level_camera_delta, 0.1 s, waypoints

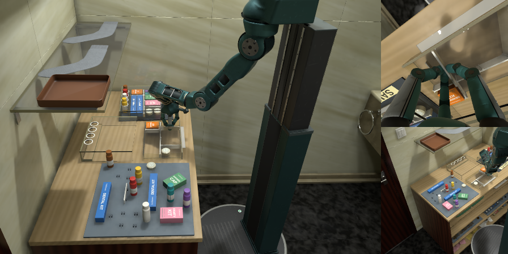R -70 968 1396, 0 100 -3, -83 -1 -56, 1, tips 0 -7 151, 10 6 152, -6 4 151. Base. Camera 1014, 2 57 82, 100 -4 0

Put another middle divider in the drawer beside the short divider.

R500512500500500500499t500508496i486492492m512493492 B500500500
